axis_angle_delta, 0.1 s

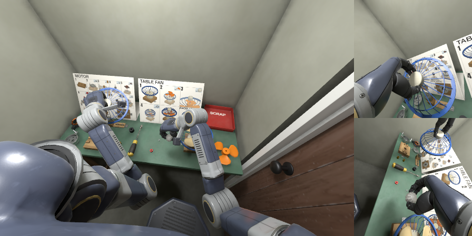R 408 157 174, 0 0 -100, 16 99 0, 25, tips 15 26 124, 24 65 125, 6 67 126, -10 43 56, -22 42 51. L 437 499 290, 42 34 -84, -57 -62 -54, 38, tips 15 -20 124, 24 -73 125, 7 -72 126, -10 -43 56, -22 -42 51. Base. Camera 106 24 740, 60 18 -78, 29 -96 0

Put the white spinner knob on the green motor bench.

right position: -0.8 1.1 -1.8; rotation: -0.01 0.01 -1.00 9.5; gripper: 1.0; thumb: 0.3 2.5 -0.8; index: -0.2 -1.2 -0.4; middle: 0.0 -1.3 -0.5; ring: 0.0 0.0 0.0; little: 0.1 0.0 0.0
left position: 0.0 0.0 0.0; rotation: 0.43 -0.89 -0.17 0.1; gripper: 2.2; thumb: 0.6 -4.3 -1.7; index: -0.3 2.3 -0.6; middle: -0.1 2.1 -0.9; ring: 0.0 0.0 0.0; little: 0.1 0.0 0.0
base: 0.0 0.0 0.0
